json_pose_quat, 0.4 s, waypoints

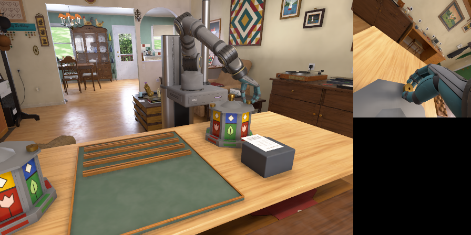R 509 37 165, 0 0 -100, 40 92 0, 18, tips 13 23 105, 20 53 104, 5 53 104. Base. Camera 1178 -589 381, -87 38 -32, 40 92 -2
{"arm": {"position": [0.509, 0.037, 0.165], "rotation": [0.000, 0.204, 0.979, 0.000], "gripper": 0.018, "thumb": [0.013, 0.023, 0.105], "index": [0.020, 0.053, 0.104], "middle": [0.005, 0.053, 0.104]}, "base": [0.000, 0.000, 0.000]}

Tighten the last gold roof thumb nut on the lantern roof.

{"arm": {"position": [0.508, 0.037, 0.164], "rotation": [-0.003, 0.590, 0.807, 0.000], "gripper": 0.003, "thumb": [0.015, 0.039, 0.100], "index": [0.020, 0.051, 0.103], "middle": [0.005, 0.050, 0.103]}}
